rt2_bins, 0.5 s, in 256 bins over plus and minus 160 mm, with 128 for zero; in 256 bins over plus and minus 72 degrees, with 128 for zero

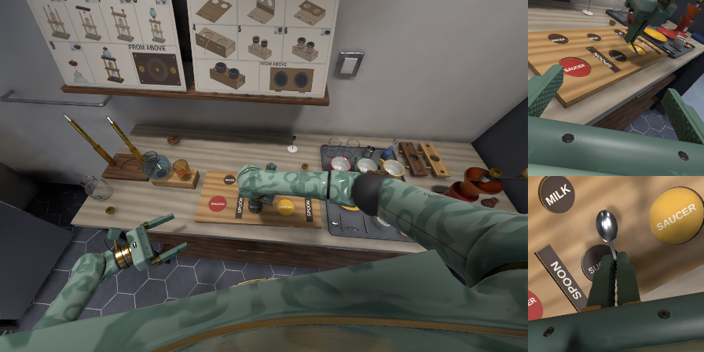R 428 -65 73, 22 -16 -96, -51 -86 2, 5. L 344 216 120, 41 -89 -19, -89 -43 12, 110. Base. Camera 89 -12 723, 56 -10 -82, -17 -98 0

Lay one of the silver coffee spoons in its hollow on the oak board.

0 138 172 122 129 127 156 255 128 128 128 128 128 128 0 128 128 128
